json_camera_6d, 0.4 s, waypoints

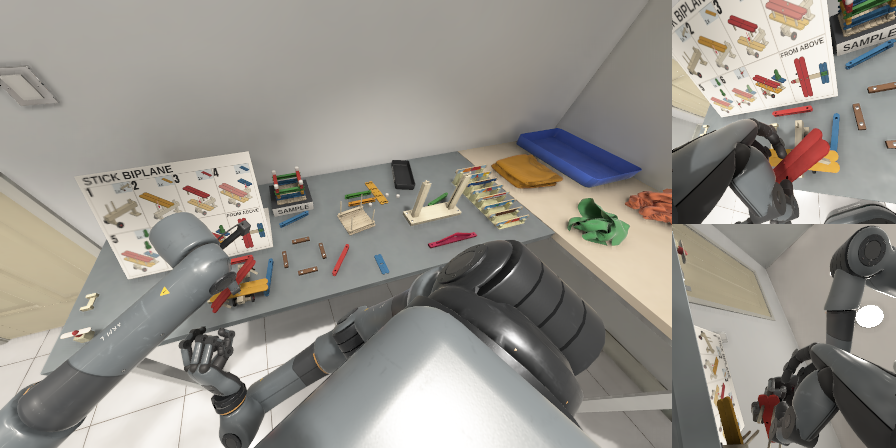R -277 233 509, -4 -88 48, -46 -41 -79, 15, tips 17 24 107, 26 68 109, 6 44 75, -13 40 66. L -249 147 536, 27 79 55, 72 21 -66, 17, tips 17 -23 108, 26 -68 109, 6 -44 65, -13 -42 58. Base. Camera 610, 0 -66 -75
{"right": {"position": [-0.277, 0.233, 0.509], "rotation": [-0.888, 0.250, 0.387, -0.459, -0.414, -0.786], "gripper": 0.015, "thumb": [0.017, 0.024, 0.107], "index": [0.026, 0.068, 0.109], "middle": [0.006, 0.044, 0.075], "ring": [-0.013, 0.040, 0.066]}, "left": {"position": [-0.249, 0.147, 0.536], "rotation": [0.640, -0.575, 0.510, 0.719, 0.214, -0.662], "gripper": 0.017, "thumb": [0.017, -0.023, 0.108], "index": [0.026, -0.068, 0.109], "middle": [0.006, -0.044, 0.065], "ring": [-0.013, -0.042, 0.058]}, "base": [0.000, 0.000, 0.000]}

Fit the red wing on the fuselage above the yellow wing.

{"right": {"position": [-0.276, 0.233, 0.509], "rotation": [-0.888, 0.250, 0.387, -0.459, -0.414, -0.786], "gripper": 0.015, "thumb": [0.017, 0.024, 0.107], "index": [0.026, 0.068, 0.109], "middle": [0.006, 0.044, 0.074], "ring": [-0.013, 0.040, 0.067]}, "left": {"position": [-0.252, 0.131, 0.542], "rotation": [0.728, -0.391, 0.563, 0.685, 0.386, -0.618], "gripper": 0.002, "thumb": [0.017, -0.027, 0.106], "index": [0.025, -0.063, 0.107], "middle": [0.006, -0.044, 0.065], "ring": [-0.013, -0.042, 0.058]}, "base": [0.000, 0.000, -0.001]}
